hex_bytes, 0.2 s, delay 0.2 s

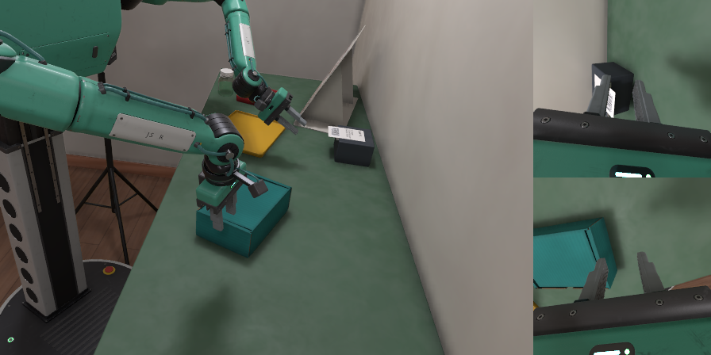R -25 570 717, 9 98 20, -45 21 -86, 40. L 166 592 1228, 83 54 -15, -52 84 15, 30. Base. Camera 731, 6 54 84, 99 -11 0

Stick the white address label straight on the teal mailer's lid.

800800800800800800A3F5D681790E9857B87A4BA1800800800
